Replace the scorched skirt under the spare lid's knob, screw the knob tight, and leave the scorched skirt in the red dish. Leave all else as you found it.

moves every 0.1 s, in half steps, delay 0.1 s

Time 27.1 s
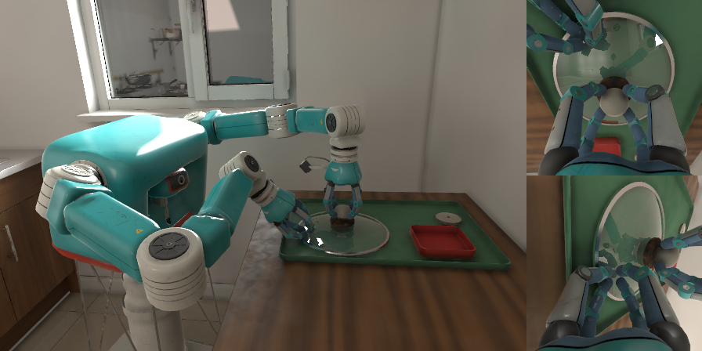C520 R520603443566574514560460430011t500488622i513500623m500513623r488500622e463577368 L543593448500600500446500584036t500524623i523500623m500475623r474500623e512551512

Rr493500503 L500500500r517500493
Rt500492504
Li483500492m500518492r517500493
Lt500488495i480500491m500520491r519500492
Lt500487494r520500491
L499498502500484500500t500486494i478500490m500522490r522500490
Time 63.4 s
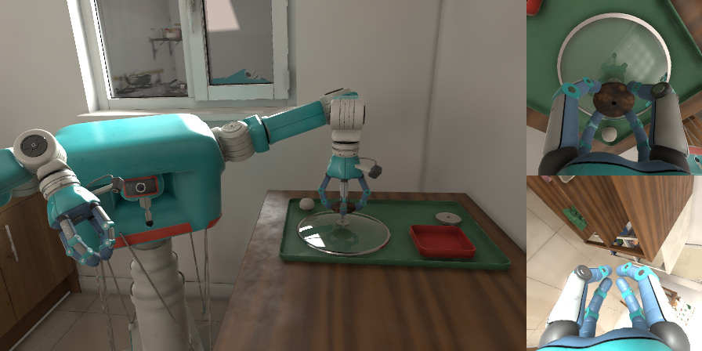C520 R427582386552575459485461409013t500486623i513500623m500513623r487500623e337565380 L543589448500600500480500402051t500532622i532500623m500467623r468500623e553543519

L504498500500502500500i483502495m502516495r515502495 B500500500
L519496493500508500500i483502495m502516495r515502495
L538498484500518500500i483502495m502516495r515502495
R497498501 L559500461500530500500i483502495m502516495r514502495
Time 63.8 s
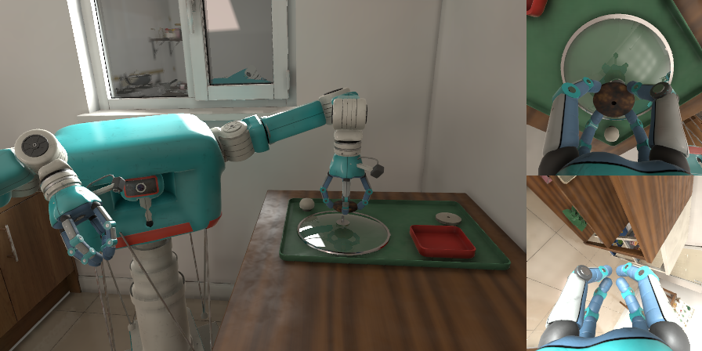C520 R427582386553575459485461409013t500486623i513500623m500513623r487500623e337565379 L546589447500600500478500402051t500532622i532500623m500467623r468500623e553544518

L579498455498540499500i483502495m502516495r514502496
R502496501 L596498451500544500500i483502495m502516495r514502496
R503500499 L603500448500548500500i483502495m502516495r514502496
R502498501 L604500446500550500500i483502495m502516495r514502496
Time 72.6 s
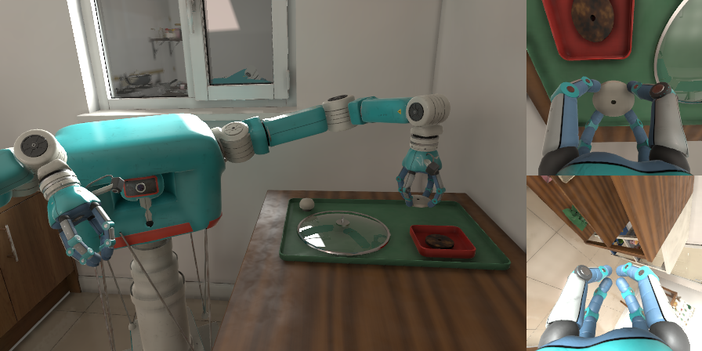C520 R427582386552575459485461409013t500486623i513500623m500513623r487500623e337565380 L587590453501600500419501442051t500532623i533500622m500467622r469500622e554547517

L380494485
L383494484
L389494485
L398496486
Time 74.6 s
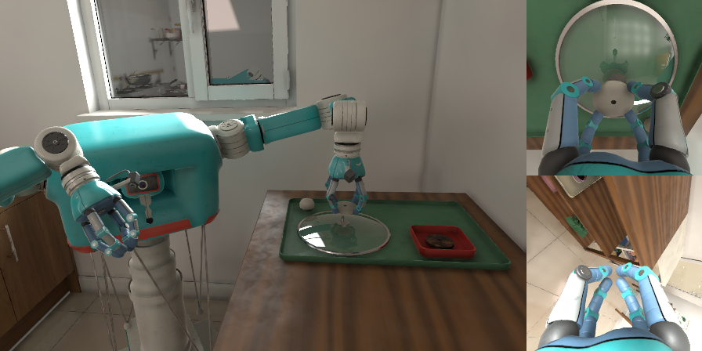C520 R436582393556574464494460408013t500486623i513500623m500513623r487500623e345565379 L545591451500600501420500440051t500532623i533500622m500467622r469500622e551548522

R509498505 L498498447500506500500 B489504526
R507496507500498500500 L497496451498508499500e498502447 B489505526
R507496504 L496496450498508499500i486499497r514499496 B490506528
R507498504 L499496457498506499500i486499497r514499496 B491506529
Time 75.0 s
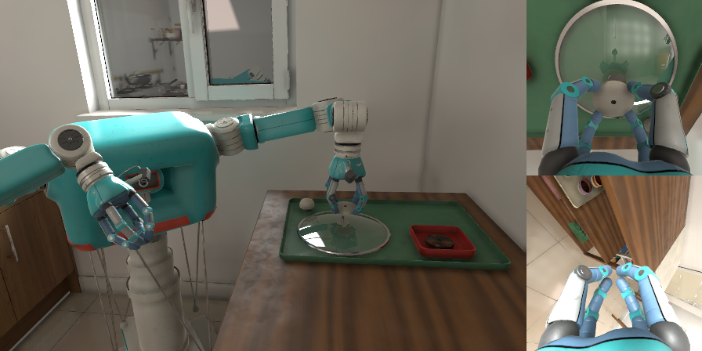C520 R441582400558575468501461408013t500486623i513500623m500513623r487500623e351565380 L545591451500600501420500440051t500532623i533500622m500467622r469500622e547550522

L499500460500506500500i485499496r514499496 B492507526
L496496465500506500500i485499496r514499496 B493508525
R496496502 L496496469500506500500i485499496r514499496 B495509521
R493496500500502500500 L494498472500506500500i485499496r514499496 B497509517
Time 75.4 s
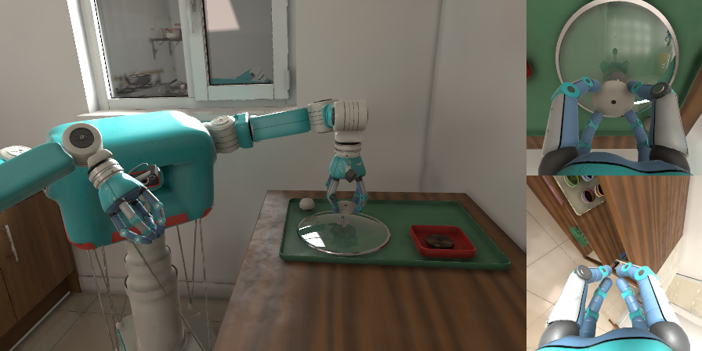C520 R445582404560575471505461408013t500486623i513500623m500513623r487500623e356565380 L545591451500600501420500440051t500532623i533500623m500467622r469500622e544551522

R489498498 L493498477i485499496r514499496 B499510512
R486498496500504500500 L492498479498504499500i485499496r514499496
R484498495500506500500 L491496480498506499500i485499496r514499496
R484496495 L493496481i485499496r514499496
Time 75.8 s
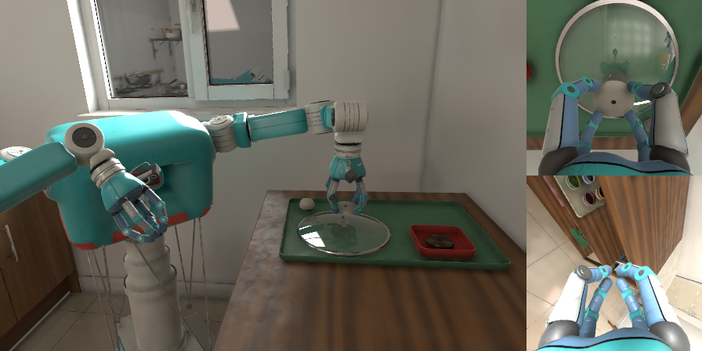C520 R444582405560575471505461408013t500486623i513500623m500513623r487500623e358564379 L545591450500600500419500441051t500532623i533500623m500467622r469500622e542551521

R488496497500502500500 L493496484500502500500i485498496r514498496
R493498500500502500500 Li485498496r513498496
R497498501 L497498498500502500500i485498496r513498496
Li485498496r514498496
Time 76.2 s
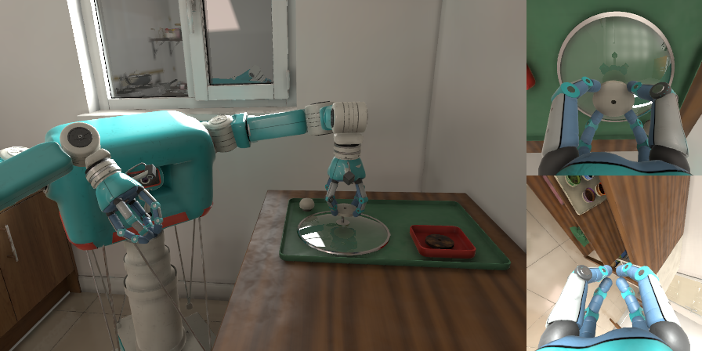C520 R443582404559575470503461408013t500486623i513500623m500513623r487500623e356564379 L544591448500600500419500441051t500532623i533500623m500467622r469500622e541551519

Li485498496r514498496
Li485498496r513498496
Li485498496r513498496 B500500500
L496502502i485498496r513498496
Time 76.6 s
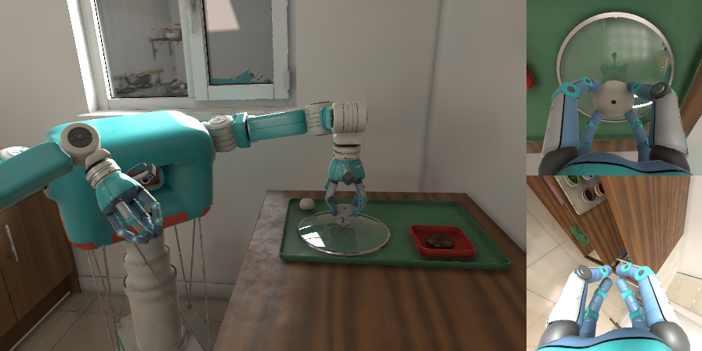C520 R443582404559575470503461408013t500486623i513500623m500513623r487500623e356564379 L544591447500600500419500442051t500532623i533500623m500467622r469500622e541552518

L493512503i485498496r514498496
L493514503i485498496r513498496
L496510502i485498496r513498496
L499504502i485498496r513498496
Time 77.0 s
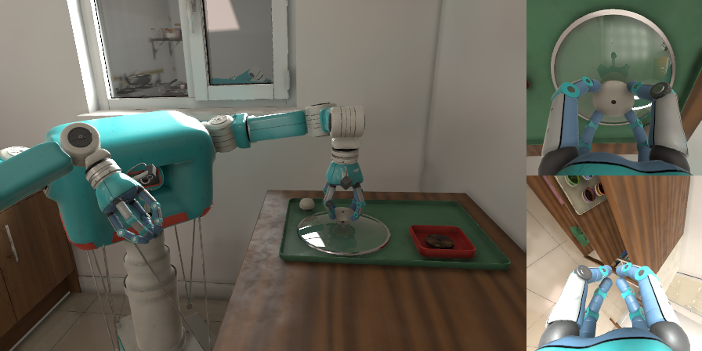C520 R443582404559575470503461408013t500486623i513500623m500513623r487500623e356564379 L543594448500600500419500442051t500532623i533500623m500467622r469500622e541553519

L499504502i485498496r513498496
L499502502i485498496r513498496
L499500502i485498496r513498496
Li485498496r513498496
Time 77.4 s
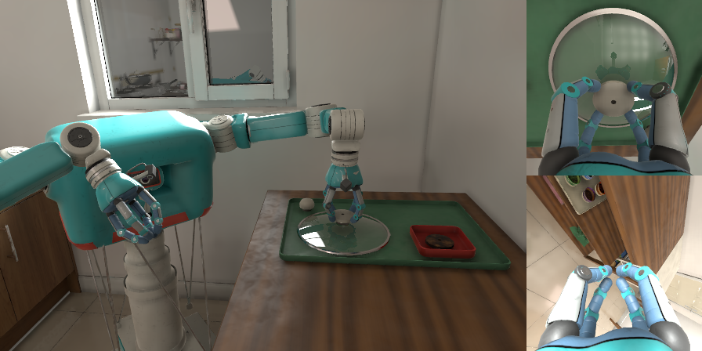C520 R443582404559575470503461408013t500486623i513500623m500513623r487500623e356564379 L543595448500600500419500442051t500532623i533500623m500467622r469500622e541553519

Li485498496r513498496
Li485498496r513498496
Li485498496r513498496
Li485498496r513498496
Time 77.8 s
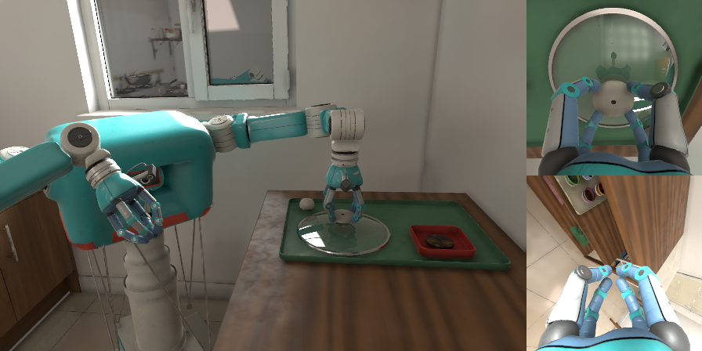C520 R443582404559575470503461408013t500486623i513500623m500513623r487500623e356564379 L543595448500600500419500442051t500532623i533500623m500467622r469500622e541553519

L499502502i485498496r513498496
L499508502i485498496r513498496
L499512502i485498496r513498496
L499512502t500490497i487498496m500513497r512498497
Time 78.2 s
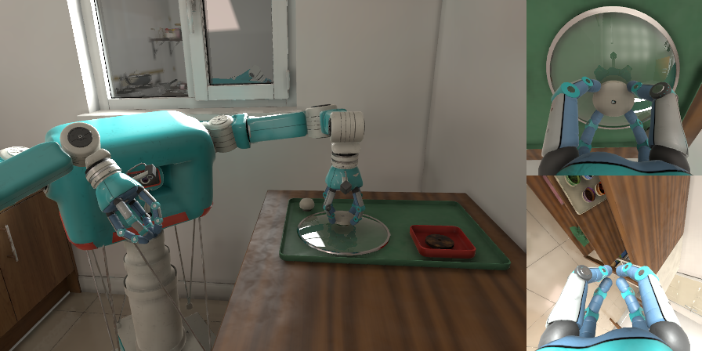C520 R443582404559575470503461408013t500486623i513500623m500513623r487500623e356564379 L543597448500600500419500442051t500532623i533500623m500467622r469500622e542554519

L499506502t500496499i494499499m500506499r506499499
Lt500501500i501500500m500499500r499500500
Lt500502500i502500500m500498500r498500500
Lt500503500i503500500m500497500r497500500
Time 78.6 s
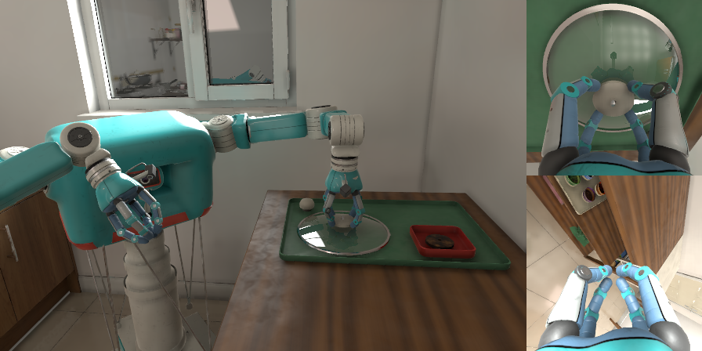C520 R443582404559575470503461408013t500486623i513500623m500513623r487500623e356564379 L543598448500600500419500442055t500534623i535500623m500465623r467500623e542555520

Lt500504500i504500500m500497500r497500500
Lt500506500i505500500m500495500r494500500
Li503500500
Li502500500
hold
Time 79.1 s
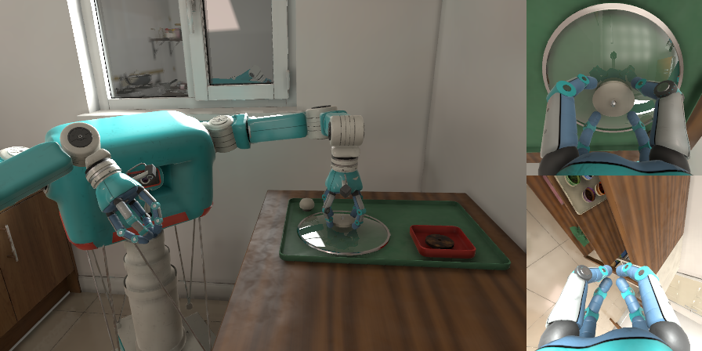C520 R443582404559575470503461408013t500486623i513500623m500513623r487500623e356564379 L543598448500600500419500442066t500540623i539500623m500461623r461500623e542555520

hold
hold
R509498505500498500500 L499478502r499500500
R519498512500494500500 L499460502498496499500
R531498519500490500500 L496452507498482499500
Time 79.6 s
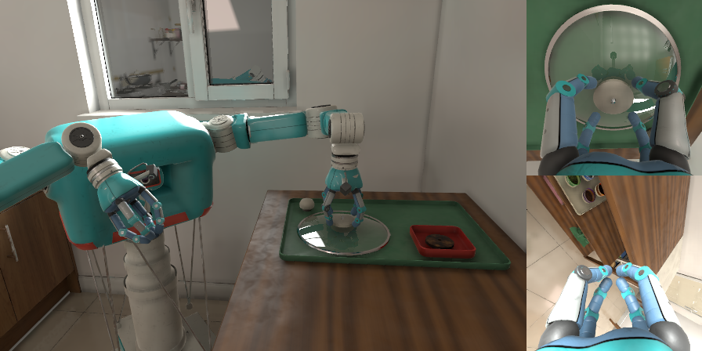C520 R445582405560575472505461408013t500486623i513500623m500513623r487500623e358564379 L543594448500600500419500441066t500540623i540500623m500460623r460500623e542553519

R540498522502486501500 L492458514500462500500
R554500526501482503500 L489474521500442500500
R563502532502480501500 L486490527501430498500
R568500535500478500500 L485498528501426498500
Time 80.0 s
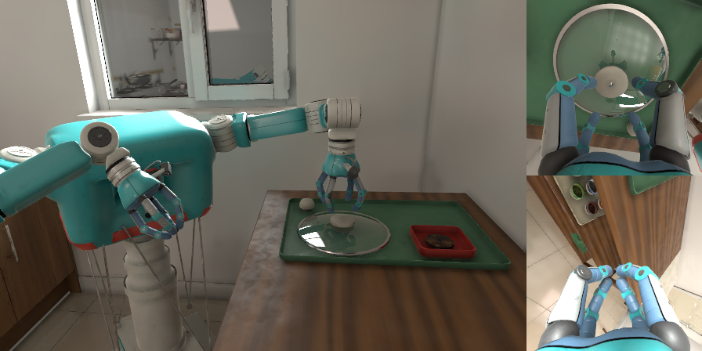C520 R454582410561576479515462409013t500486623i513500623m500513623r487500623e365565380 L541589451500600500441500419066t500540623i540500623m500460623r460500623e542550521

R566500534500478500500 L486496527500424500500
R568500535501478498500 L485496528500422500500
R568500535499478497500 L485498528500422500500
R568502535499478497500 L484498526500424500500
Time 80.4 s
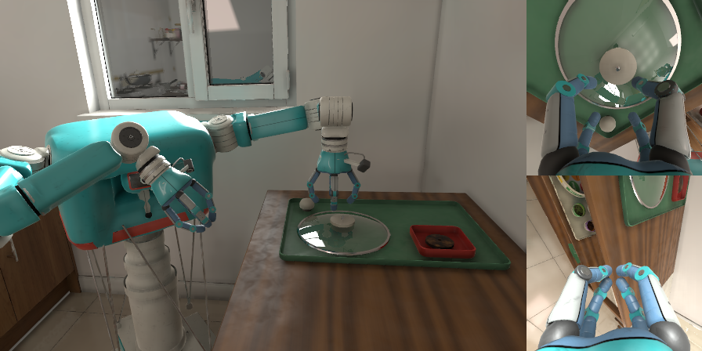C520 R469583417564576490530463412013t500486623i513500623m500513623r487500623e377565383 L538589457500600500494500400066t500540623i540500623m500460623r460500623e542549527

R568500535499478497500 L484496526501424498500e499484525
R568502535500478496500 L485496528501424498500e498484522
R567500537500478496500 L485496528500424500500
R568500535499478494500 L486498527500424500500
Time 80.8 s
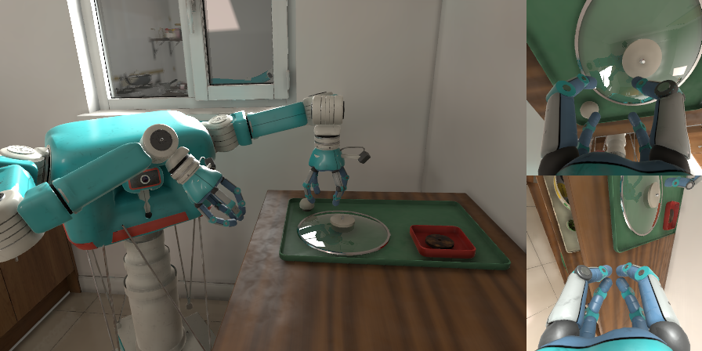C520 R484584425567574500543462418013t500486623i513500623m500513623r487500623e388566388 L535589462500600501548500412066t500540623i540500623m500460623r460500623e542547532

R568500535499480494500 L486498527500422500500
R568502535500480493500 L483496527501422498500
R568502535500480493500 L485496528501422498500
R563506532500480493500 L486496527500424500500
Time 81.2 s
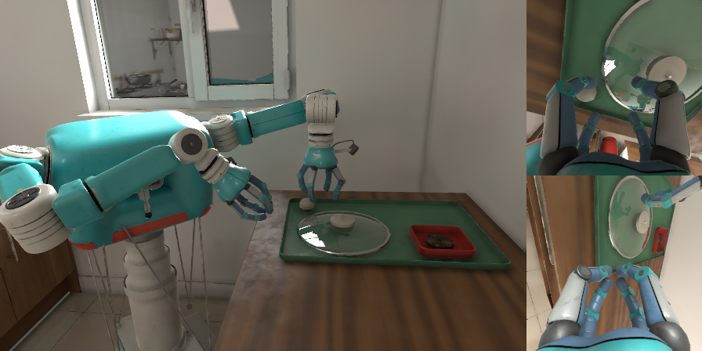C520 R499585433569572511554460426013t500486623i513500623m500513623r487500623e399567395 L532589468500600501588500452066t500540623i540500623m500460623r460500623e542546538

R558508529500484493500 L486498527500424500500t500496500i496500500m500504500r504500500
R551514524499488494500 L483498527500424500500t500495500i495500500
R541520518498492496500 L483496527501424498500t500495500m500505500r505500500
R532526513 L486496527501424498500i496500500m500504500r504500500
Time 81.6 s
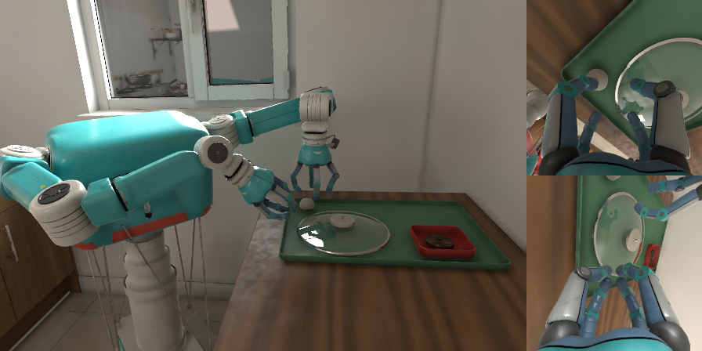C520 R512588439570569519560457433013t500486623i513500623m500513623r487500623e409568404 L529589474500600500599500513059t500536623i536500623m500464623r463500623e541544545

R527528510499498497500 L486496527500424500500t500494498i490500498m500510498r510500498
R521522508 L486498527500426500500t500498500i498500500m500502500r502500500e491486525
R513514506 L485500524500434500500t500501501i502500501m500499501r499500501
R505506503500500500500 L491508515500454500500t500503501i504500501m500496501
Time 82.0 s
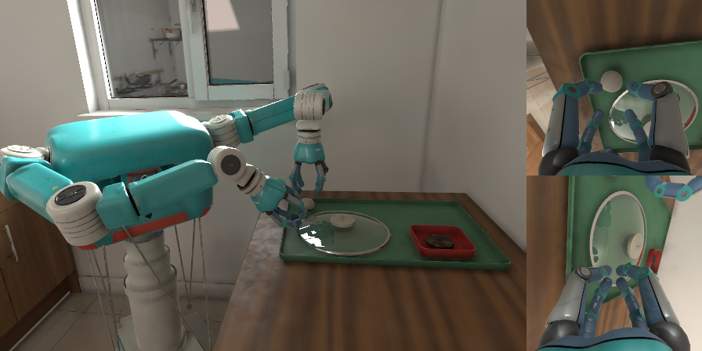C520 R516593440571568519560456433013t500486623i513500623m500513623r487500623e411571407 L526589479500600500582500557050t500532622i531500622m500469622r469500622e540542549

L495516509500476500500
L497512505i501500500
hold
L499498502
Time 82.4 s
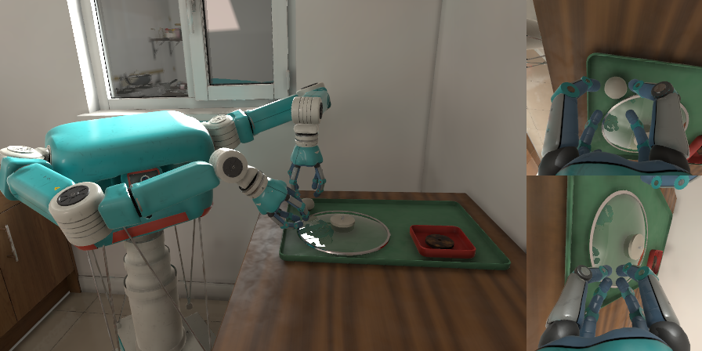C520 R517594441571568519560456433013t500486623i513500623m500513623r487500623e412571408 L525592480499600500572500570056t500535623i534500623m500466623r466500623e539542551

L500498500500500500500
hold
hold
L502514501
L504530500
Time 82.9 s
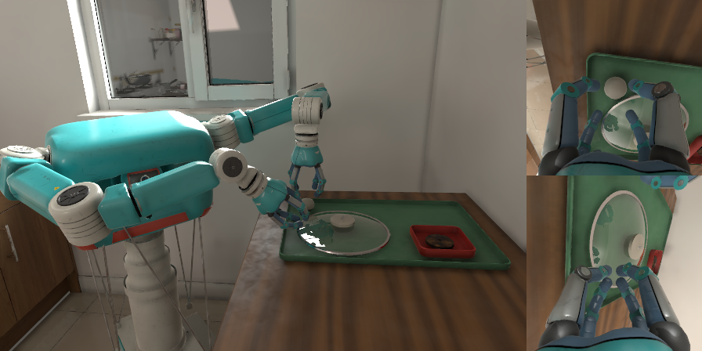C520 R517594441571568519560456433013t500486623i513500623m500513623r487500623e412571408 L525592480499600500572500570056t500535623i534500623m500466623r466500623e539542551

L504536500
L501532503t500496500i496500500m500504500r505500500
L499526502t500488500i488500500m500512500r512500500
L499518502t500488500i488500500r512500500
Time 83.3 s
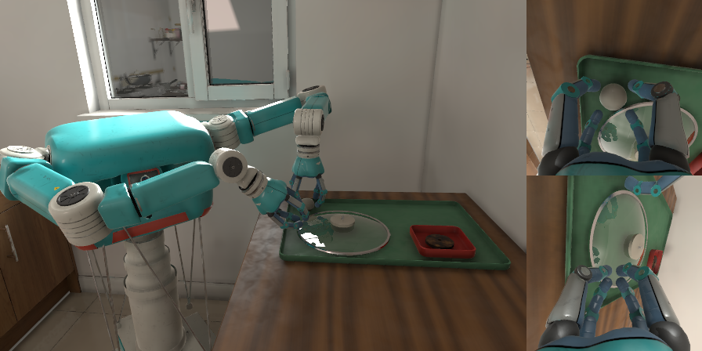C520 R517594441571568519560456433013t500486623i513500623m500513623r487500623e412571408 L526601480499600500572500570049t500531623i531500623m500469623r470500624e540545551

Lt500497499i496500499m500504499r505500499
L499500502t500492497i488500496m500512496r513500495
Lt500487494i480500491m500520491r520500490
Lt500483493i475500488m500524489r525500488
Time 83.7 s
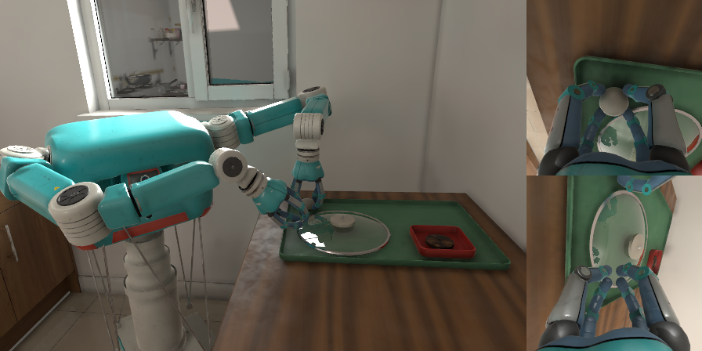C520 R517594441571568519560456433013t500486623i513500623m500513623r487500623e412571408 L526602480499600500572500570035t500524622i525500623m500476622r476500623e540545551

hold
hold
R503504502 L499486502
R508510503 L499474502
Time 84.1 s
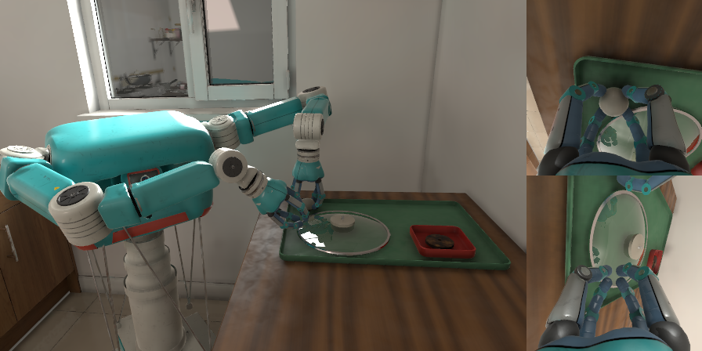C520 R517594441571568519560456433013t500486623i513500623m500513623r487500623e412571408 L526602480499600500572500570033t500523622i524500622m500477622r477500622e540545551

R511516505 L499458502
R514520504 L501448498
R513522506 L507444485499494497500
R510518504 L516452467499486497500
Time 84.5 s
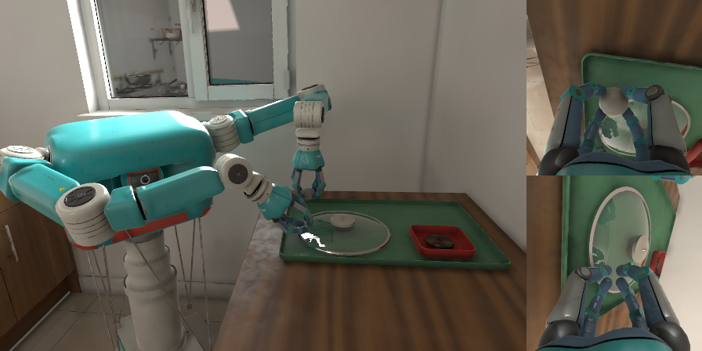C520 R520599441571568519560456433013t500486623i513500623m500513623r487500623e413573410 L527593480500600500571500570033t500523622i524500622m500477622r477500622e539543551

R506514501 L530470441500478500500
R503510502 L541488422500470500500
R501508503 L546498411501466498500e506506414
R499506502e500512504 L546498411501466498500e497504414
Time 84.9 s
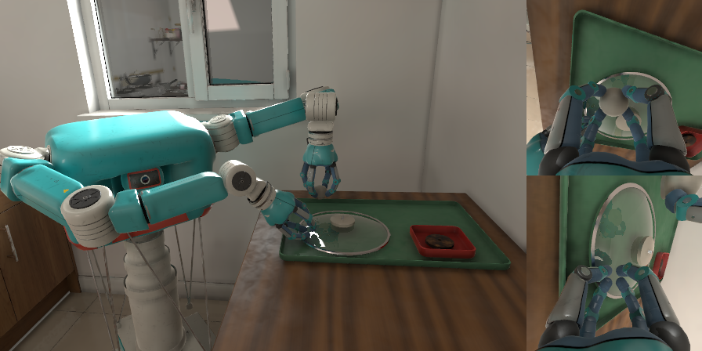C520 R521602442571568519560456433013t500486623i513500623m500513623r487500623e414574412 L534588466500600500557500582033t500523622i524500622m500477622r477500622e541543540

R499506502 L541496419498468499500
R500506500 L537500433498474499500
L524506458499482497500
R500504500 L511512479499490497500
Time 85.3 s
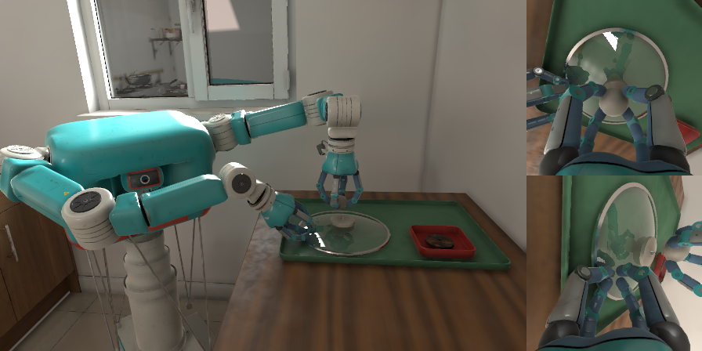C520 R521603442571568519560456433012t500488622i513500623m500513623r488500623e414576412 L542588450500600500539500592033t500523622i524500622m500477622r477500622e540545522

Rt500499501r498500501 L504510493
hold
Rt500498502r497500501 L500498500
Rt500497502
Rr496500502
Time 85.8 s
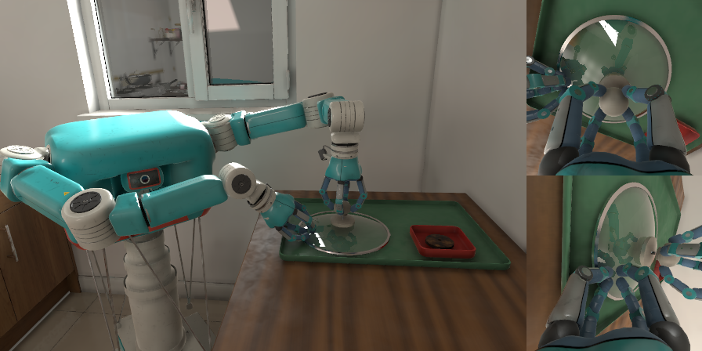C520 R521603442571568519560456433011t500489622i513500623m500513623r489500622e414576412 L543590448501600500536500593033t500523622i524500622m500477622r477500622e540546519

Rt500496502
Rr496500502
Rt500495502 L502500501
Rr495500502 L502502501499500502500
L502504501
Rt500494502 L502504501
